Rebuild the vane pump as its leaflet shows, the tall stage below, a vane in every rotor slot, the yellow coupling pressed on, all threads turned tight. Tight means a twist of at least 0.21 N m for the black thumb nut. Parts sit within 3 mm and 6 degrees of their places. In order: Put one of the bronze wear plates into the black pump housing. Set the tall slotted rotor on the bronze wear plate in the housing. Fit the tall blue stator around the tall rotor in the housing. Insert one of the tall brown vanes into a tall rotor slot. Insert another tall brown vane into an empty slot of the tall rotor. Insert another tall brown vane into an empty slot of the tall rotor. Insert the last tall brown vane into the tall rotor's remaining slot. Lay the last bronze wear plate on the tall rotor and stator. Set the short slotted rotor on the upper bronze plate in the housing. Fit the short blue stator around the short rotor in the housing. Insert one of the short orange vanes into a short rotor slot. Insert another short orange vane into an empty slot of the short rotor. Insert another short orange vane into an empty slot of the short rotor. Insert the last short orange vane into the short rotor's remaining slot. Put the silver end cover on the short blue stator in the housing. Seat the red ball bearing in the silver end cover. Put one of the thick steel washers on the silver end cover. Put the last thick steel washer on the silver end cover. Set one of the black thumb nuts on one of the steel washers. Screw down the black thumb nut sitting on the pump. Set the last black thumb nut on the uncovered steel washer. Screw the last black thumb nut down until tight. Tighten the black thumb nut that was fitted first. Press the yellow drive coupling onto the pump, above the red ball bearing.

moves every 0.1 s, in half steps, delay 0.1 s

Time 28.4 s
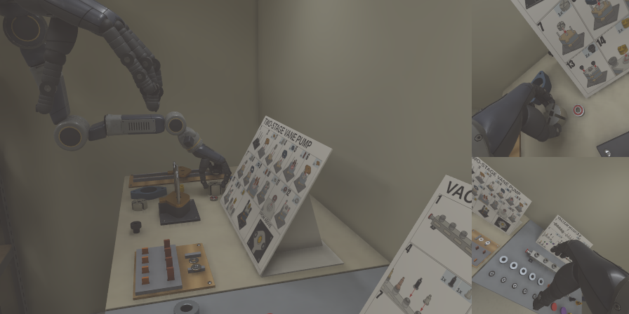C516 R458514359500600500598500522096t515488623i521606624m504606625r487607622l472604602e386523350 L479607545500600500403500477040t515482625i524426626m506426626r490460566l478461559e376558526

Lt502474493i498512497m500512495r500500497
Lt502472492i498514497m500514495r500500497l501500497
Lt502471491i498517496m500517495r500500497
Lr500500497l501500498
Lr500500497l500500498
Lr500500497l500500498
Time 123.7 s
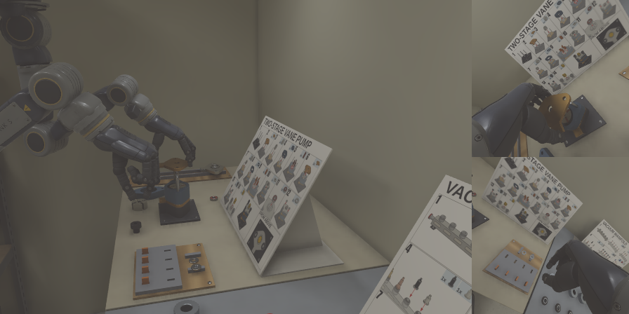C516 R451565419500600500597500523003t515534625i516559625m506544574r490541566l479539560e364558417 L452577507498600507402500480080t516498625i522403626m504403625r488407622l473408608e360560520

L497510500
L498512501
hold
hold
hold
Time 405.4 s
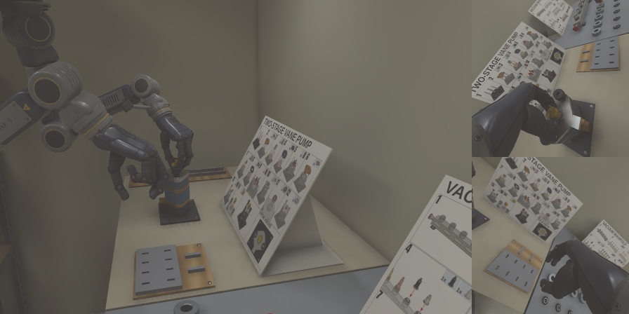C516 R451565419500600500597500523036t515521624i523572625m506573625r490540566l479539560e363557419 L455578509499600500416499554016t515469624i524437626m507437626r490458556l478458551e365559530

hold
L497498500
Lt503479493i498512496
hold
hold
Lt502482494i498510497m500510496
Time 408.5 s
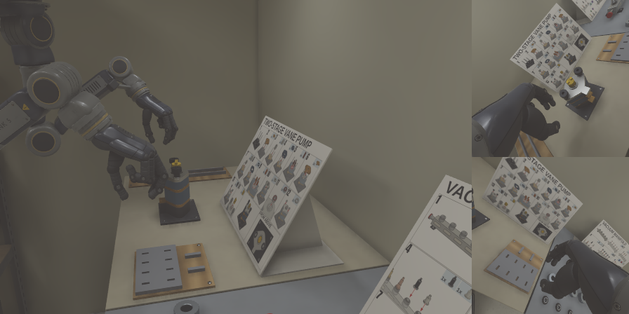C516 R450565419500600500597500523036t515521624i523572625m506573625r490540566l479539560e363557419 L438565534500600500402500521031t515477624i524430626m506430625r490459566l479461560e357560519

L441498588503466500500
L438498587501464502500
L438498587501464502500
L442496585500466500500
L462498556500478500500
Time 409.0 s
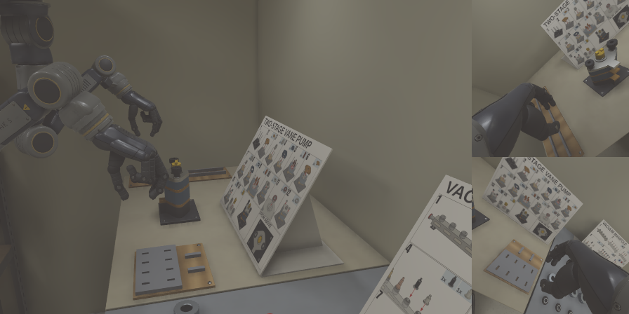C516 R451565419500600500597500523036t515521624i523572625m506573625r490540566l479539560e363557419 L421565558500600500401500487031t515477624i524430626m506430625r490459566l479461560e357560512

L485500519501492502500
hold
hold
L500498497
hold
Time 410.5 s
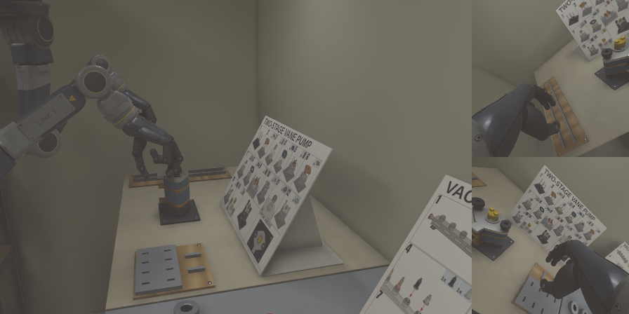C516 R453567458500600500595500531036t515521624i523572625m506573625r490540566l479539560e376560412 L417565566499600500403499478031t515477624i524430626m506430625r490459566l479461560e357560513

R501504597502494499500t500499500i500501500m500501500
R501504597503494500500
R501504597501492502500
R503504596500492500500
R503504596502494499500
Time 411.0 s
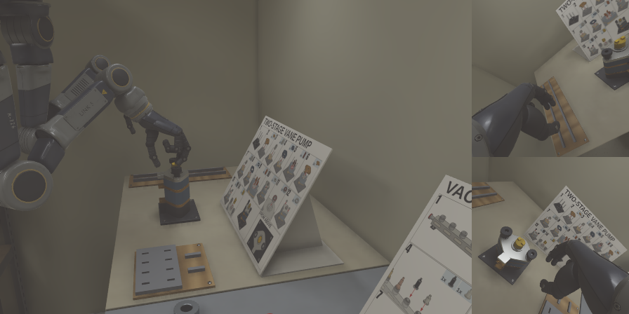C516 R453569486500600499593500538038t515520624i523573625m506573625r490540566l479539560e398559418 L417565566499600500403499478031t515477624i524430626m506430625r490459566l479461560e357560513

R501504597502494499500
R502504582503494500500
R502500542
hold
R498498494
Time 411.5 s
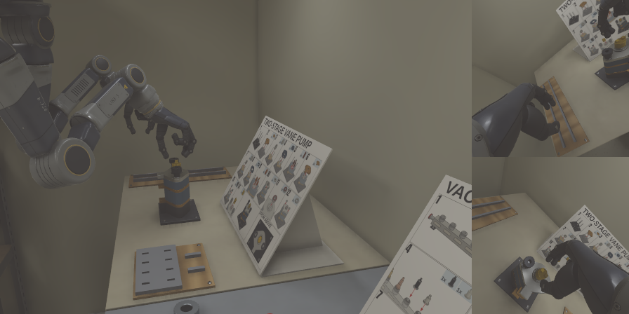C516 R455570509500600500591500542038t515520624i523573625m506573625r490540566l479539560e412553429 L417565566499600500403499478031t515477624i524430626m506430625r490459566l479461560e357560513

hold
hold
hold
R499516498
R499532496
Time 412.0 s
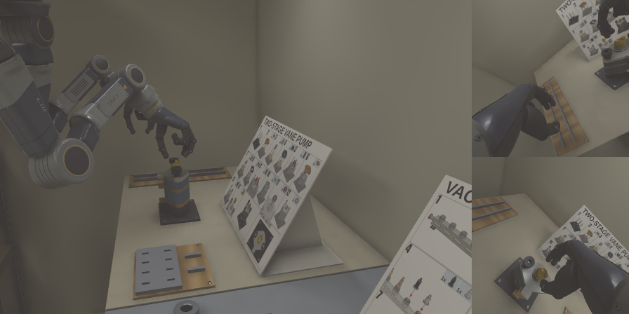C516 R455570509500600500591500542038t515520624i523573625m506573625r490540566l479539560e411554428 L417565566499600500403499478031t515477624i524430626m506430625r490459566l479461560e357560513

R498534494
R496526495
R498514497499500498500
hold
hold
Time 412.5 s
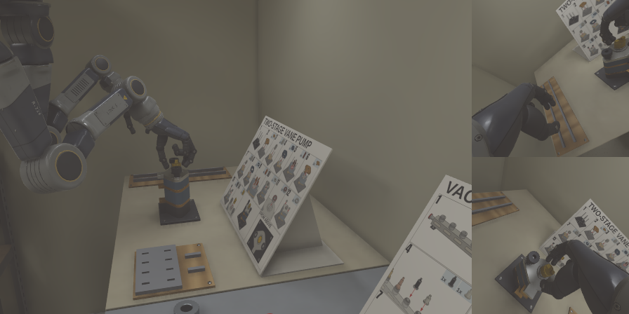C516 R454577508500600500591500542038t515520624i523573625m506573625r490540566l479539560e408555426 L416565566499600500403499478031t515477624i524430626m506430625r490459566l479461560e357560513

Rt500503500i500497500m500496500
Rt500511500i500489500m500489500
Ri500489500m500489500
Ri500493500m500497500
Rt501506499i499497499m500497499r500500499l500500499
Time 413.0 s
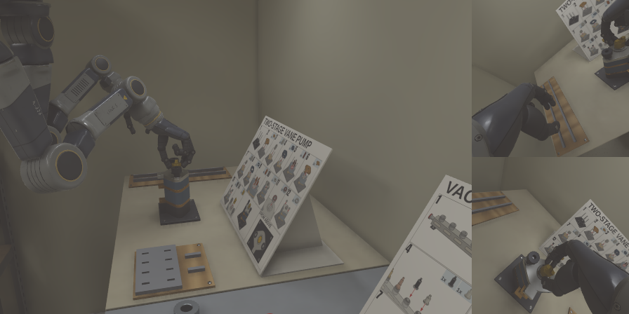C516 R455577508500600500591500542022t515528624i524565625m506565625r490540566l479539560e408555427 L417565566499600500403499478031t515477624i524430626m506430625r490459566l479461560e357560513

Rt502519494i499492497m500491496r500500497l500500497
Rt503530487i498486494m499485493
Ri498486495r500500497l501500497
Rt504530487i498483494m499484493r500500497l501500498
Rl501500498
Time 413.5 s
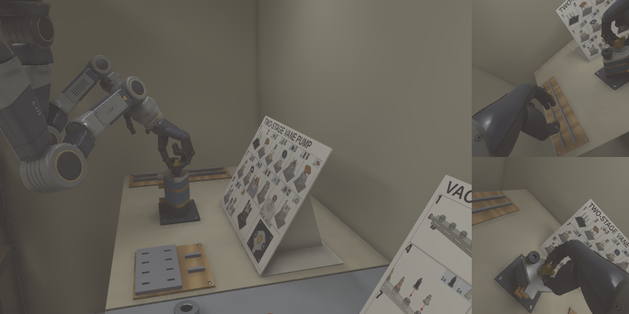C516 R454577508500600500591500542017t514531623i524564625m505563624r490540563l479539556e408555426 L417565566499600500403499478031t515477624i524430626m506430625r490459566l479461560e357560513

Rm500485494r500500497l500500498
Rl500500498
hold
Rr500501497l500501498
hold
hold
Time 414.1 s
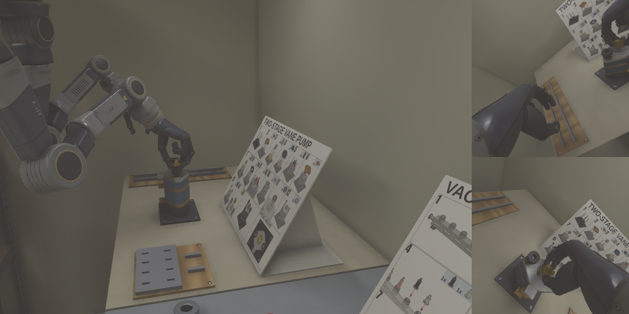C516 R454577508500600500591500542017t514531624i525563625m505563625r490540559l479540553e408555426 L417565566499600500403499478031t515477624i524430626m506430625r490459566l479461560e357560513

R500496497
Rt505529488i496485495r499501499l500501499
hold
hold
R498500497500496500500t504528488m500487494r500502499
R498502497501492502500
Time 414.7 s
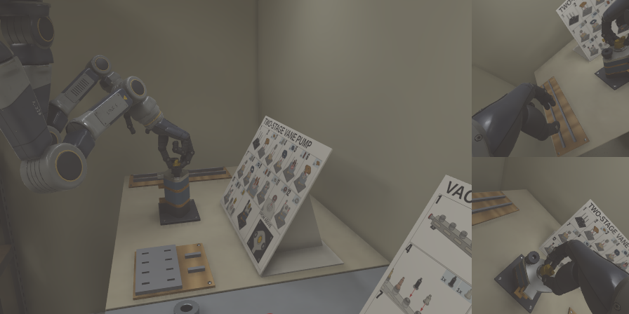C516 R455577508500600500591500542017t515531624i524563625m505562625r490542556l478541551e408555426 L416565566499600500403499478031t515477624i524430626m506430625r490459566l479461560e357560513

R499502496501486502500t504527489i498485495
R499502498500484500500t503527489
R499502498499484498500m500488495
R498500497500482500500
R498500497500482500500
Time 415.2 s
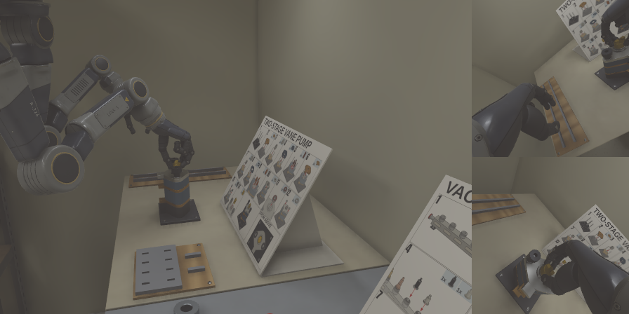C516 R455578508500600500585500553017t517531624i524563625m506562624r490543556l478542551e408555425 L416565566499600500403499478031t515477624i524430626m506430625r490459566l479461560e357560513

R499500498500482500500
Rt499526489
hold
hold
hold
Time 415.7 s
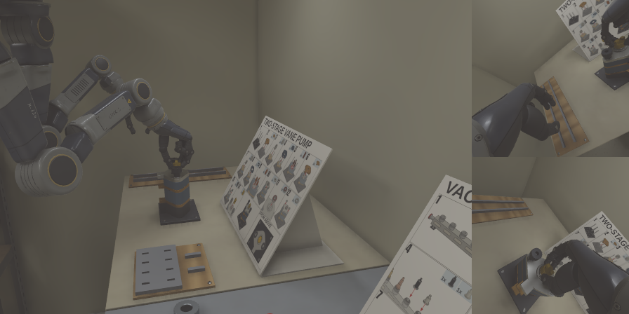C516 R455578508500600500578500563016t518531624i524563625m506562625r490543556l478542551e407556423 L417565566499600500403499478031t515477624i524430626m506430625r490459566l479461560e357560513

hold
R496502498
R496504498
Rt498527489i497484494
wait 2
R498502497498494501500
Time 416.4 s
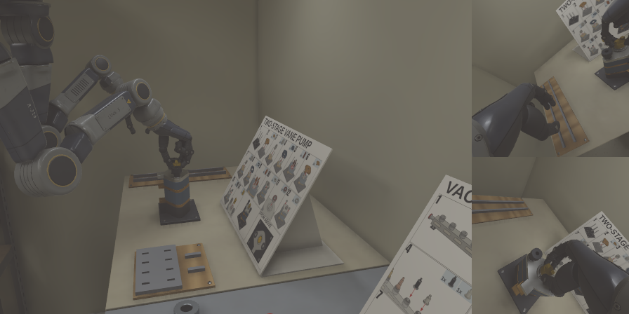C516 R455578508500600500578499563016t517531623i524563625m506562625r490543556l478542551e407556423 L417565566499600500403499478031t515477624i524430626m506430625r490459566l479461560e357560513

R498502497500492500500
R498502497500500500500
R498502497500506500500
R498498497500508500500
R498494497498506501500
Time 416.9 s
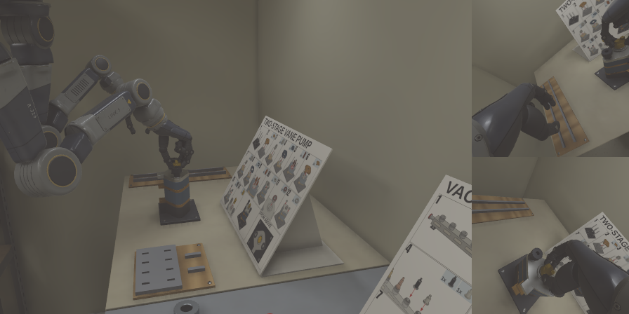C516 R455578508501600500577499563016t516531623i525563625m506562625r490543556l478542551e407556423 L417565566499600500403499478031t515477624i524430626m506430625r490459566l479461560e357560513

R499494498
hold
R498494497
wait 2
R498498497
hold
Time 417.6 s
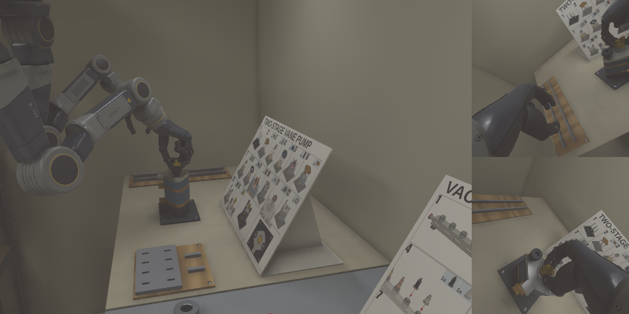C516 R454577508500600499579500561017t515531623i525563625m506563625r490543556l478542551e407556424 L417565566499600500403499478031t515477624i524430626m506430625r490459566l479461560e357560513

hold
Rt500526490
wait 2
R498498497
hold
Rt500519493i497489496m500491496
Rt500506499i499497499m500497499
Rt500499500i500501500m500501500
Rt500498500i501502500m500502500
Rt500497500i500502500m500503500
Rt500496500i500503500m500504500
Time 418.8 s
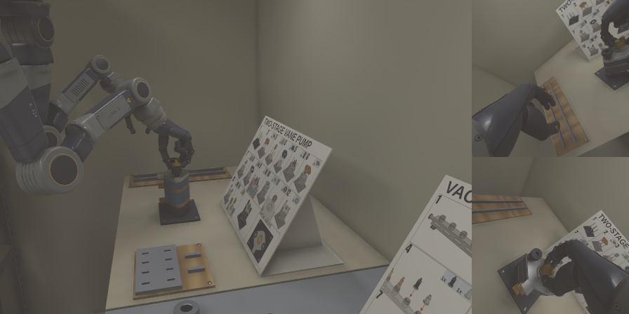C516 R454577508500600499579500561022t515529624i525566625m506565625r490543556l478542551e407556424 L417565566499600500403499478031t515477624i524430626m506430625r490459566l479461560e357560513

Rt500493500i499507500m500508500r500499502l501498503
Ri499506500m500506500r500498506l500498505
Ri499503500m500503500r500498504l500499504
Rr500499506l500500502
Rr500499505l500500502
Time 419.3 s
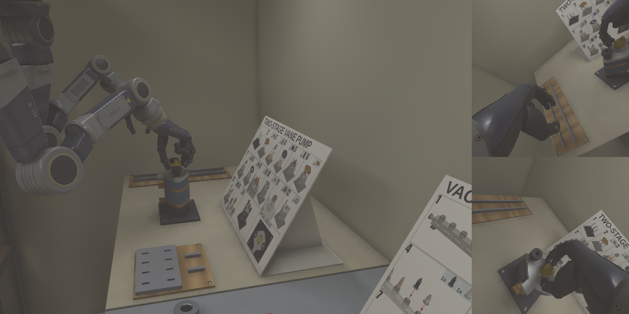C516 R454577508500600499579500561036t515522624i524573625m506573625r490541561l478540555e407556424 L417565566499600500403499478031t515477624i524430626m506430625r490459566l479461560e357560513

hold
Rr500500502
Rr500500501l501500502
hold
R499492498
R499462498l500500501
R498440491502502499500
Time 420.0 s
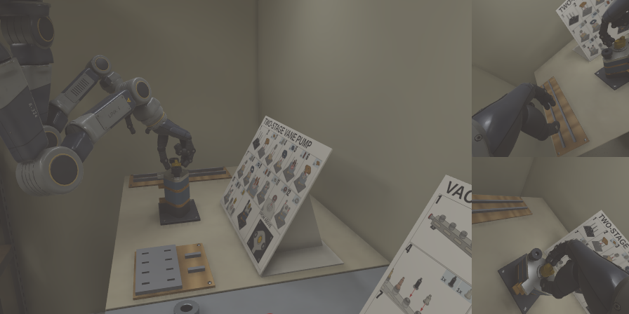C516 R454577508500600499579500561036t515522624i524572625m506572625r490540566l479540559e408556424 L417565566499600500403499478031t515477624i524430626m506430625r490459566l479461560e357560513

R497450460500506500500
R496472425500510500500
R493488405500512500500
R492494398498514501500
R495496398498514501500
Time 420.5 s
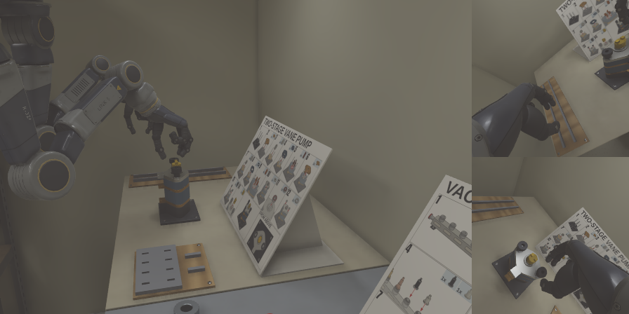C516 R454566494500600500583500556036t515522624i524572625m506572625r490540566l478539559e403557420 L417565566499600500403499478031t515477624i524430626m506430625r490459566l479461560e357560513

R495500398500514500500
R495500398500514500500
R494498399498514501500
R494498399498514501500
R495498398497514500500
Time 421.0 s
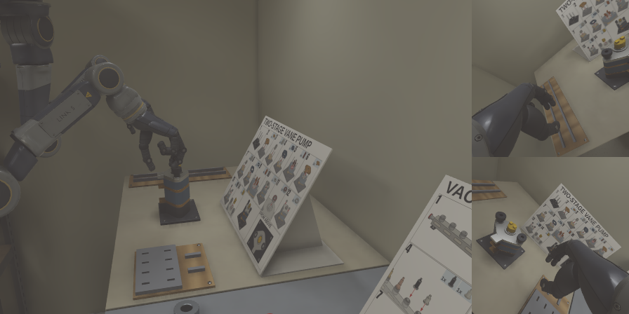C516 R453566466500600501590500544036t515522624i524572625m506572625r490540566l478539559e382560413 L417565566499600500403499478031t515477624i524430626m506430625r490459566l479461560e357560513

R495498398499514498500
R494498399500514500500
R494498399498514501500
R495498401498514501500
R494498399500514500500
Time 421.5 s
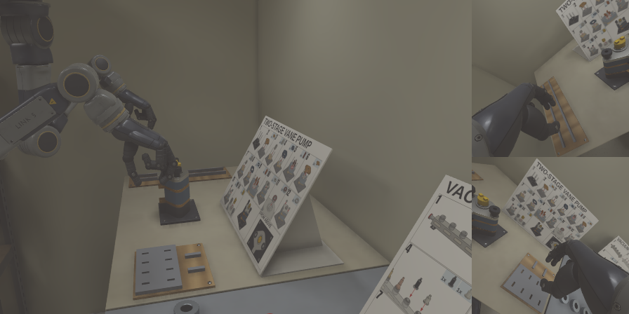C516 R452565437500600500595500531036t515522624i524572625m506572625r490540566l478539559e366558415 L417565566499600500403499478031t515477624i524430626m506430625r490459566l479461560e357560513

R495498408500512500500
R496498448
R498498484
hold
hold
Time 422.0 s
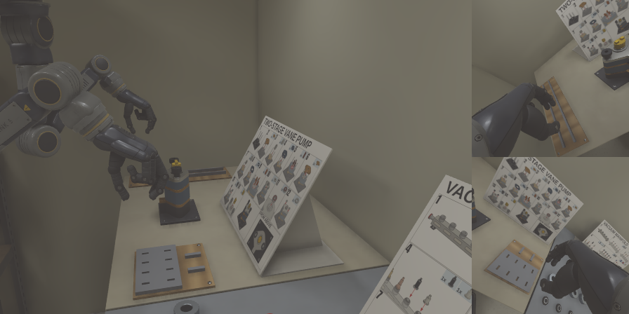C516 R451565419500600501597500523036t515522624i524572625m506572625r490540566l478539559e364558419 L417565566499600500403499478031t515477624i524430626m506430625r490459566l479461560e357560513

hold
R497500500
hold
hold
hold
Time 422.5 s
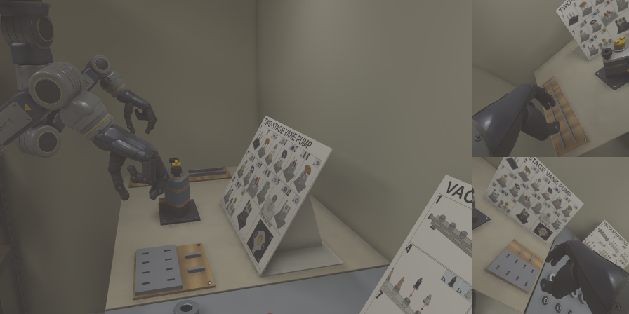C516 R451565419500600500597500523036t515522624i524572625m506572625r490540566l478539559e364558419 L417565566499600500403499478031t515477624i524430626m506430625r490459566l479461560e357560513

hold
hold
hold
hold
hold
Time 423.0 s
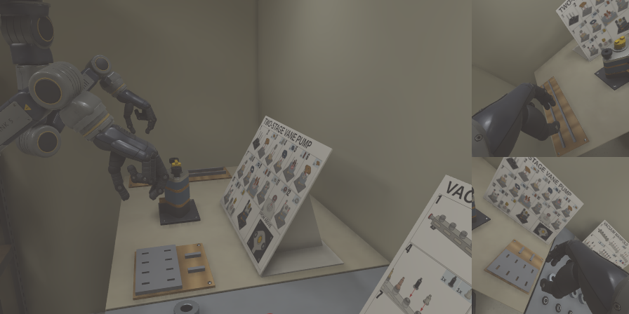C516 R451565419500600500597500523036t515522624i524572625m506572625r490540566l478539559e364558419 L417565566499600500403499478031t515477624i524430626m506430625r490459566l479461560e357560513

done
